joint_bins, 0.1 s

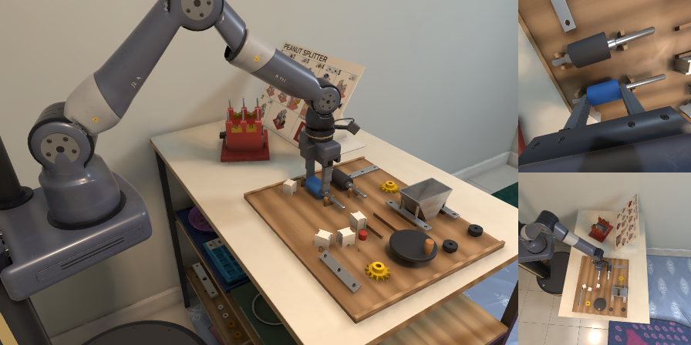R joints 26 55 69 0 55 -13, 551 -234 898, 1 0 -100, -22 -97 0, 55. Torso joints 550. Base. Camera -90 -789 1423, 54 67 -51, 76 -65 -3

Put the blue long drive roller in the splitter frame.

128 124 128 128 132 128 106 128 128 128 128
